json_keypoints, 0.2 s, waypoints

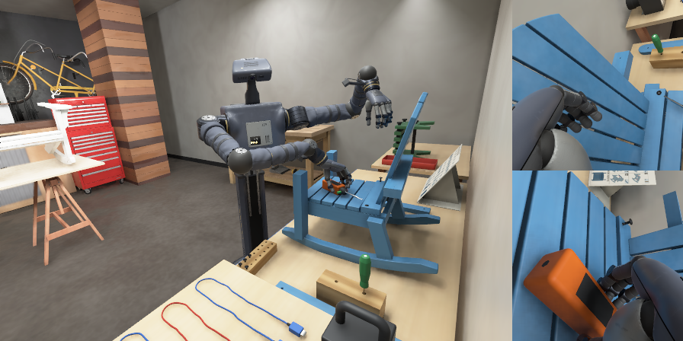R 393 245 243, 41 4 -91, -8 100 0, 44, tips 15 17 124, 21 76 125, 4 76 126, -12 77 122, -27 78 110. L 412 395 504, 0 0 -100, -97 25 0, 63, tips 15 -8 125, 21 -86 125, 4 -86 125, -13 -87 122, -27 -89 109. Base. Camera 1236 -391 664, -91 29 -30, 33 94 -7
{"right": {"points": [344.2, 240.5, 352.3, 396.0, 213.1, 242.8, 390.7, 276.4, 242.9], "thumb": [15.2, 17.1, 124.4], "index": [20.9, 75.6, 125.3], "middle": [4.1, 75.8, 125.5], "ring": [-12.4, 77.1, 121.9], "little": [-27.4, 78.4, 110.3]}, "left": {"points": [412.5, 395.0, 623.6, 371.7, 405.7, 503.8, 452.4, 385.0, 503.5], "thumb": [14.8, -7.6, 124.5], "index": [21.0, -86.2, 125.4], "middle": [3.6, -85.7, 124.9], "ring": [-12.9, -87.2, 121.7], "little": [-27.3, -88.6, 109.2]}, "base": [0.0, 0.0, 0.000]}

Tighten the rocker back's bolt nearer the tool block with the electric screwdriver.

{"right": {"points": [344.0, 240.5, 352.3, 395.3, 219.8, 242.9, 391.1, 269.7, 243.0], "thumb": [15.2, 26.1, 124.4], "index": [20.9, 70.6, 125.3], "middle": [4.1, 70.8, 125.5], "ring": [-12.4, 71.1, 121.9], "little": [-27.4, 71.4, 109.3]}, "left": {"points": [412.4, 395.0, 623.7, 371.7, 405.7, 503.9, 452.3, 385.0, 503.5], "thumb": [14.8, -7.7, 124.5], "index": [21.0, -86.1, 125.4], "middle": [3.7, -85.4, 124.9], "ring": [-13.0, -87.0, 121.7], "little": [-27.3, -87.6, 109.4]}}
